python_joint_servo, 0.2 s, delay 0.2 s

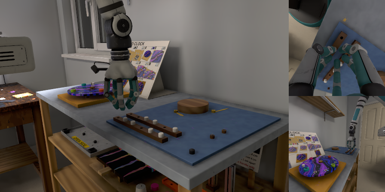R joints 7 30 132 1 18 14, 435 -46 75, 0 1 -100, 92 -38 0, 25, tips 0 -20 147, 20 -7 147, 12 17 147, -12 16 147, -19 -7 147. Torso joints 803. Base. Camera 19 -708 295, 59 77 -24, 79 -61 -4
arm.servo_j([0.128, 0.519, 2.296, 0.020, 0.323, 0.245])
arm.gripper.move(0.025)
arm.move_thumb(0.000, -0.020, 0.147)
arm.move_index(0.020, -0.007, 0.147)
arm.move_middle(0.012, 0.017, 0.147)
arm.move_ring(-0.012, 0.016, 0.147)
arm.move_little(-0.019, -0.007, 0.147)
torso.move(0.803)
base.move(0.000, 0.000, 0.000)

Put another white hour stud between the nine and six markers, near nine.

arm.servo_j([0.156, 0.522, 2.294, -0.001, 0.327, 0.230])
arm.move_index(0.020, -0.006, 0.147)
arm.move_ring(-0.011, 0.016, 0.148)
